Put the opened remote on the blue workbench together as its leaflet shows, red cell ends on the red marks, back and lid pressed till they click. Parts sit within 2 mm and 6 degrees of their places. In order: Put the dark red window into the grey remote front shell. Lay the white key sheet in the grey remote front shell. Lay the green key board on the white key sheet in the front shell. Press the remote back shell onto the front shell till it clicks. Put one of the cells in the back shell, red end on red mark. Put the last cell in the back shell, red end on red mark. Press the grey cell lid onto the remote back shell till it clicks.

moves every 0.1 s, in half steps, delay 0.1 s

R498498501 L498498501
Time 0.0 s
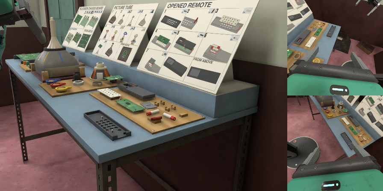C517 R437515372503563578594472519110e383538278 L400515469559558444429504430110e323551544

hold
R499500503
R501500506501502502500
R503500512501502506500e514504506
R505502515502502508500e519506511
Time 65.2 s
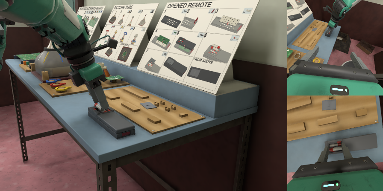C517 R467562429526593525555507417044e451486325 L400515469559558444429504430110e323552544

R497504499505500502500
R497504499
R499502498
hold
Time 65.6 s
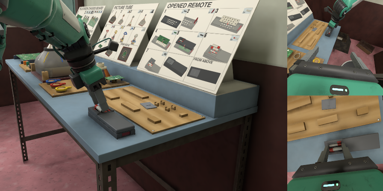C517 R467563429525593527555510417044e450487324 L400515469559558444429504430110e323552544

R501500497497500499500
R499502498494500496500
R499502498489500492500
R497502499489500492500
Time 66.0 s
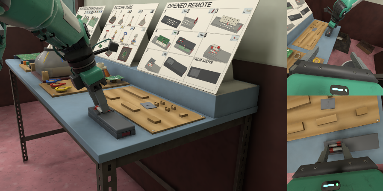C517 R467564428527593523555505417044e451487326 L400515469559558444429504430110e323552544

R498500501491500495510
R498500501495500498509
hold
hold
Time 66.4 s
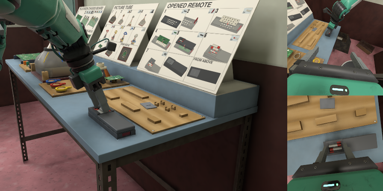C517 R467565429529594519555500417053e452486328 L400515469559558444429504430110e323552544

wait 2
R499492498
R501484502
R512474510500502500500
R528468522500504500513e507482523
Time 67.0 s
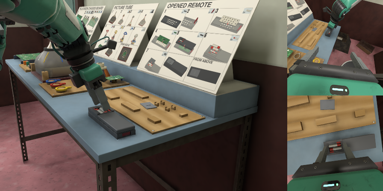C517 R468562429529594519555500417053e452485329 L400515469559558444429504430110e323552544

R551470535501508497500e512482543
R569478549501510497500
R581490556500510500500
R587498560500512500500
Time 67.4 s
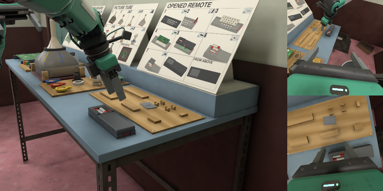C517 R482558439531594517550500413066e455483339 L400515469559558444429504430110e322551544

R586500558502512499500
R580504554501510497500e509510578
R563512542501508497500e506510571
R545518532501506497500
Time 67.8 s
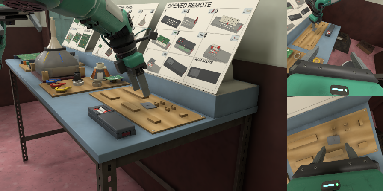C517 R499559451532593515543500410066e457485355 L400515470559558444429504430110e323551544

R526520516501504497500
R512518505
R503508501
R500502500500500500500
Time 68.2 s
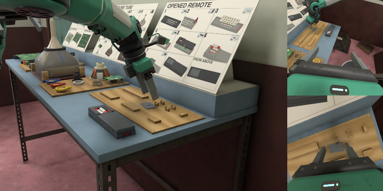C517 R503563453533593515541500409066e457488359 L400515470559558444429504430110e323551544

R497498499
hold
hold
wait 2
R499502498
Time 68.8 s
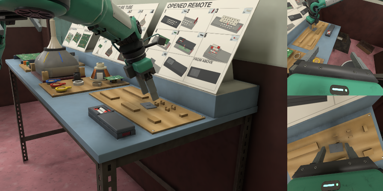C517 R503563453533593515541500409066e457488359 L400515470559558444429504430110e323551544

R499508498
R497516499
R497520499
R496522497
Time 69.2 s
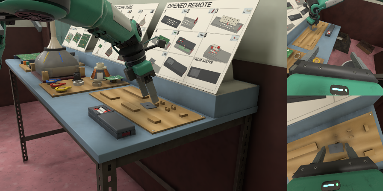C517 R503566453533593515541500409066e457490359 L400515470559558444429504430110e323551544

R496518497
R497514499
R499510498
R499506498
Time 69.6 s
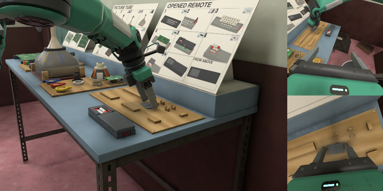C517 R502570453533593515541500409065e457491360 L400515470559558444429504430110e323551544

R499502498
hold
hold
R499500498
R499496498
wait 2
R499496498500500500485
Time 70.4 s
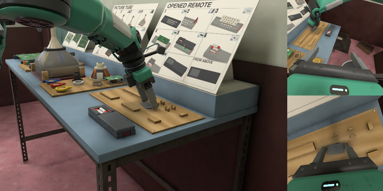C517 R503570453533593515541500409066e457491359 L400515470559558444429504430110e323551544

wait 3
R497498499500500500495
R497496499
R497492499
R499482498
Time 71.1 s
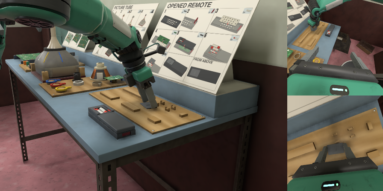C517 R503569453533593515541500409055e457491359 L400515470559558444429504430110e323551544

R499474498
R497468499
R498466501
R498470501
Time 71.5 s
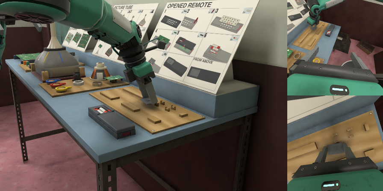C517 R502564453533593515541500409055e457488358 L400515470559558444429504430110e323551544

R499480498
R499490498
hold
hold
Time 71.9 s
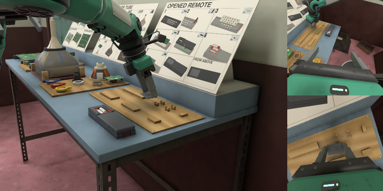C517 R503561453533593515541500409055e457487358 L400515470559558444429504430110e323551544

R491492495
R480484487500498500500
R463480474500494500500
R443480461500492500500
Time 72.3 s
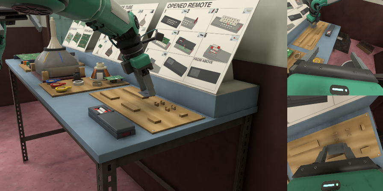C517 R499559450533593515543500410055e457486354 L400515470559558444429504430110e323551544

R423486448500490500500e494482434 Le501500502
R413492440500488500500e491486431
R409498438500488500500e487492428
R411504441501488502500e485498434
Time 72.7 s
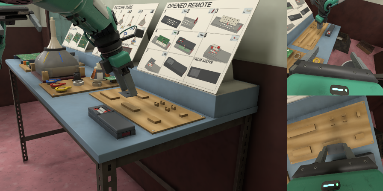C517 R482557438532593518550500413055e455482338 L400515469559558444429504430110e322551544

R424512450499490503500
R441518462498492501500
R462518476
R479514488
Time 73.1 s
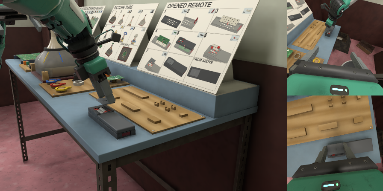C517 R469560430531593520555500416055e452484329 L400515469559558444429504430110e323551544

R493508495
hold
hold
R497498499500498500500
hold
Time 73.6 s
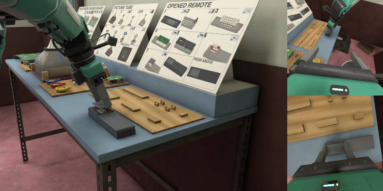C517 R469561429530593520555500416055e452484329 L400515469559558444429504430110e323551544

hold
R498500501500500500490
R498504501
R497508499
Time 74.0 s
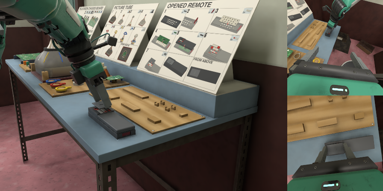C517 R468562429530593520556500417055e452485329 L400515469559558444429504430110e323551544

R497510499
R499510498
R499508498
R497506499
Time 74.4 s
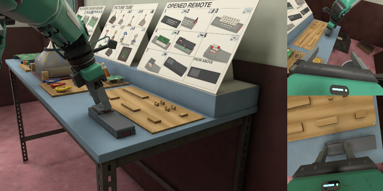C517 R469564429530593520556500417055e452486329 L400515469559558444429504430110e323551544

R497504499
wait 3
R497504499
R497508499
R497512499
